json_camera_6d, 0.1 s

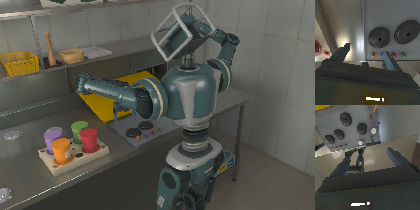R 158 -312 1738, 2 90 43, 77 -29 57, 110. L -188 88 1649, 2 90 43, 90 -21 39, 97. Base. Camera 902, -2 -90 -43
{"right": {"position": [0.158, -0.312, 1.738], "rotation": [-0.641, -0.318, 0.699, 0.767, -0.289, 0.572], "gripper": 0.110}, "left": {"position": [-0.188, 0.088, 1.649], "rotation": [-0.436, -0.375, 0.818, 0.900, -0.205, 0.385], "gripper": 0.097}, "base": [0.000, 0.000, 0.000]}

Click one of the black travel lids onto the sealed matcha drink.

{"right": {"position": [0.158, -0.312, 1.738], "rotation": [-0.641, -0.318, 0.699, 0.767, -0.289, 0.573], "gripper": 0.110}, "left": {"position": [-0.162, 0.096, 1.678], "rotation": [-0.420, -0.378, 0.825, 0.907, -0.199, 0.371], "gripper": 0.097}, "base": [0.000, 0.000, 0.000]}
